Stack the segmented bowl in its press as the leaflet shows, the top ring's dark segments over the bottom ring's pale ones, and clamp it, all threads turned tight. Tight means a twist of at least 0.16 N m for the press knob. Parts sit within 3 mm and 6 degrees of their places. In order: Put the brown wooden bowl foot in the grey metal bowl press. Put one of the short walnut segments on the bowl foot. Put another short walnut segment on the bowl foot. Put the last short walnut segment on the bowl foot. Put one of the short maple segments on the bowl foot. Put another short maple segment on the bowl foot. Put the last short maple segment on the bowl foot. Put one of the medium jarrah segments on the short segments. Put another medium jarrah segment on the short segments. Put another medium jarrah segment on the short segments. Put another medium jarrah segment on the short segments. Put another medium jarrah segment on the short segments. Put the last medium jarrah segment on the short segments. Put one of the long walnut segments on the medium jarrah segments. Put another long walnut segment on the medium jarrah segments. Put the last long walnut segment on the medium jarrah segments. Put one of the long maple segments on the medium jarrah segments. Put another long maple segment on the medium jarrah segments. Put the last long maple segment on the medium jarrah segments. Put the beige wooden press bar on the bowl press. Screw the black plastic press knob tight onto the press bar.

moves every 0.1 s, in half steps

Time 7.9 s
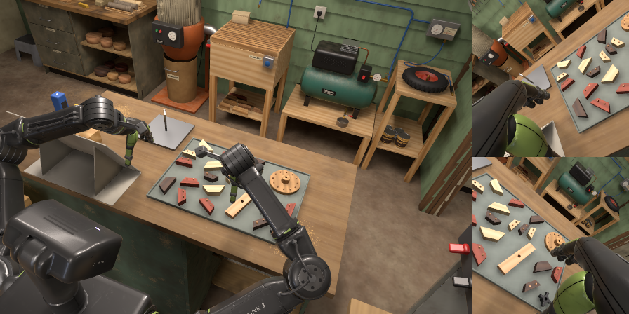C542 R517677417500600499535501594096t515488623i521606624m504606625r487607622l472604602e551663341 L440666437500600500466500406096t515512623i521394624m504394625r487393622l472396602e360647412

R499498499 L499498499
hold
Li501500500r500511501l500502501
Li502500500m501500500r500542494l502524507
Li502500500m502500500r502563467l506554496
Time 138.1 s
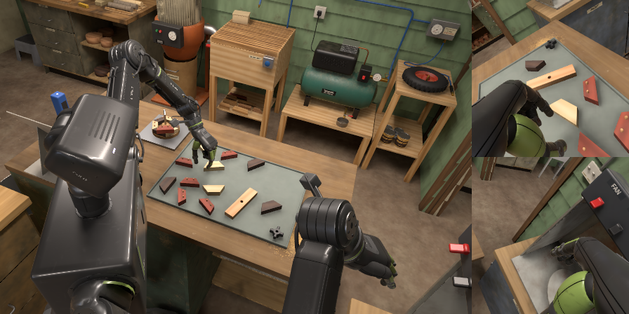C542 R564638329499600500598501519096t515488623i521606624m504606625r487607622l472604602e517625261 L483718479488597478415501553023t515480625i515427625m507456574r490460566l479461560e428614481

L477514458500580500500
L473516468500580500500
L472520482501578499500
L473522492501576499500
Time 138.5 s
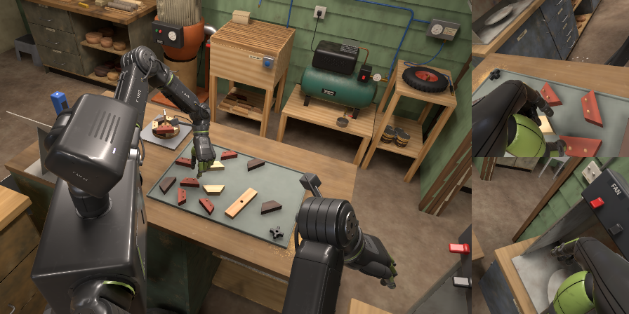C542 R564638329499600500598501519096t515488623i521606624m504606625r487607622l472604602e517625261 L477722474479597489460502592023t515480625i515427625m507456574r490460566l479461560e435620484

L476522501501568499500
L480526508501560501500
L487530510501544501500
L490530507500530500500
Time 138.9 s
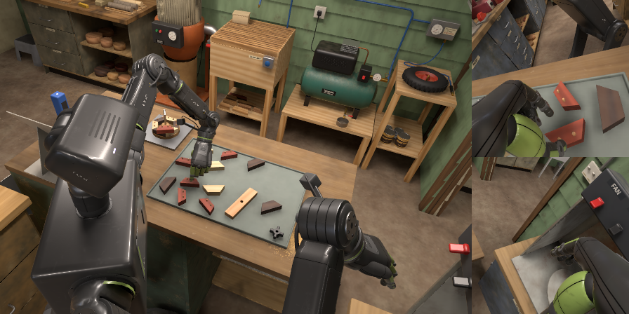C542 R564638329499600500598501519096t515488623i521606624m504606625r487607622l472604602e517625261 L473729476476597499499501600023t515480625i515427625m507456574r490460566l479461560e442626486

L494518503499516499500
hold
L497498497501500499500
hold
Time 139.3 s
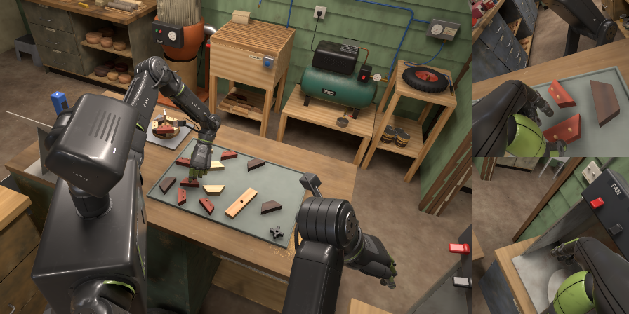C542 R564638329499600500598501519096t515488623i521606624m504606625r487607622l472604602e517625261 L473731477477597500504501600023t515480625i515427625m507456574r490460566l479461560e443628486

hold
L501516499
L501534499
L499538499
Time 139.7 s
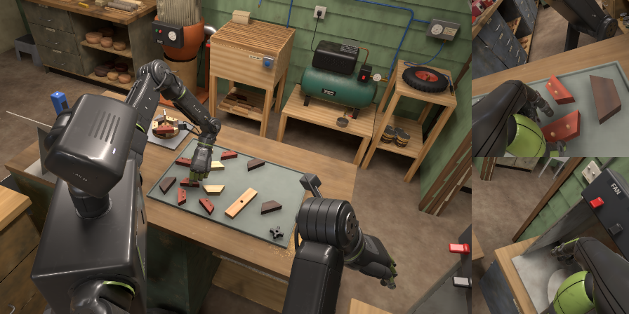C542 R564638329499600500598501519096t515488623i521606624m504606625r487607622l472604602e517625261 L473736477477597500504501600023t515480625i515427625m507456574r490460566l479461560e445631487

L500532500t500494500i500505500
L499518499
L499504499t500494500i500505500
L499498499t500494500i500505500
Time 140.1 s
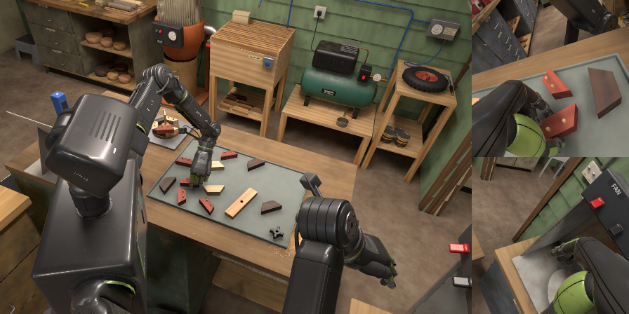C542 R564638329499600500598501519096t515488623i521606624m504606625r487607622l472604602e517625261 L473739477477597500504501600015t516474625i515431626m507456574r490460566l479461560e447634487

Lt500498499i500501499
Lt500493498i501507498m500500499r500500499l500500499
Lt501486496i502514496m500500497r500500497l501500497
Lt501482495i502517495
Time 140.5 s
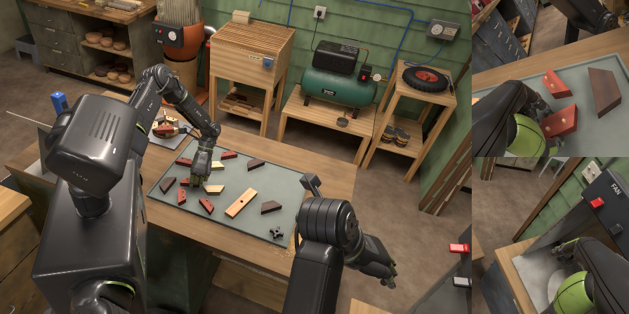C542 R564638329499600500598501519096t515488623i521606624m504606625r487607622l472604602e517625261 L473739477477597500504501600013t515473624i515433625m507456572r490460564l479461558e447634487

L497494497m500500497r500500497l501500497
L497478497m500500497r500500497l501500497
L497458497m500500497r500500497
L493438501501504501500m500500497r500500497l500500498
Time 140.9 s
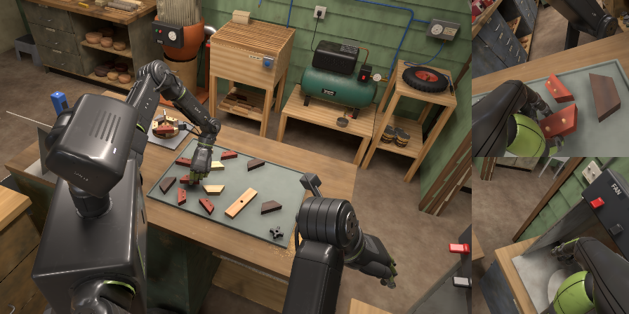C542 R564638329499600500598501519096t515488623i521606624m504606625r487607622l472604602e517625261 L473734477477597500504501600013t515472624i515433625m507456568r490460561l480461555e445632487

L483424508501510501500
L460420527500524500500m500500497r500499497l500500498e478440482
L432424548500538500500
L416434566501550501500m500500497l500499498
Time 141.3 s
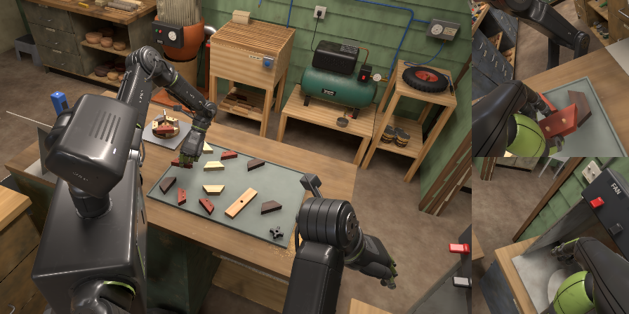C542 R564638329499600500598501519096t515488623i521606624m504606625r487607622l472604602e517625261 L463718485479598505525500597013t515472624i515433625m507456565r491459558l479461553e439619483

L410444577501556501500m500499498r499499498
L410454585500558503500
L413458591500560503500
L415462597500562503500r500498499l500499499
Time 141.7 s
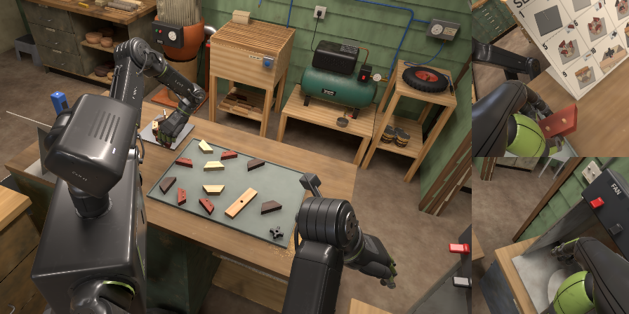C542 R564638329499600500598501519096t515488623i521606624m504606625r487607622l472604602e517625261 L444708505483598513564501577013t515472624i515433625m507455563r490459556l479460551e433611480

L421464602501564501500
L428468607501568501500e489484491
L433470613503570503500
L442474616503570503500
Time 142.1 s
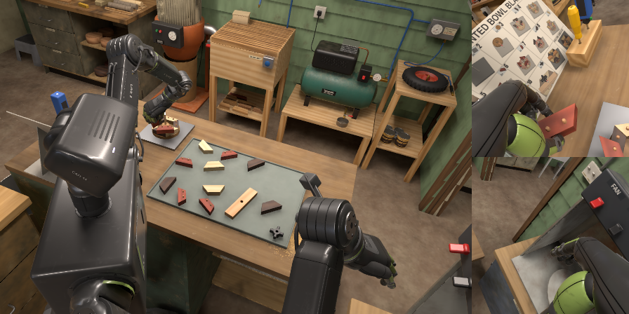C542 R564638329499600500598501519096t515488623i521606624m504606625r487607622l472604602e517625261 L431703525490598519590500544013t515472624i515433625m507455563r490457556l478459551e428608478

L447476622501574501500
L454482623501578501500
L464492619503578500500
L476522603503570500500
